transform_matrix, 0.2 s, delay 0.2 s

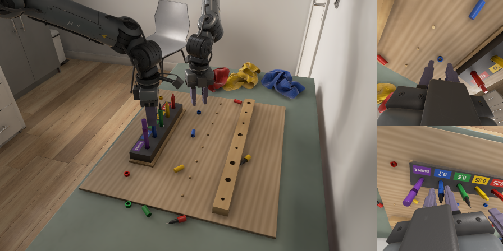R 60 -80 912, 0 -1 -100, -35 94 -1, 24. L 151 139 867, 0 0 -100, -87 -50 0, 31. Base. Camera 397 -755 1426, -25 77 -59, 95 30 -1
right matrix: -0.938 -0.345 -0.001 0.060 -0.345 0.938 -0.014 -0.080 0.006 -0.013 -1.000 0.912; gripper: 0.024
left matrix: 0.499 -0.867 0.005 0.151 -0.867 -0.499 -0.001 0.139 0.003 -0.004 -1.000 0.867; gripper: 0.031
base: 0.000 0.000 0.000

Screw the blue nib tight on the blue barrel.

right matrix: -0.919 -0.395 0.003 0.062 -0.395 0.919 -0.015 -0.080 0.003 -0.015 -1.000 0.912
left matrix: 0.499 -0.866 0.005 0.151 -0.866 -0.499 0.000 0.140 0.003 -0.004 -1.000 0.867
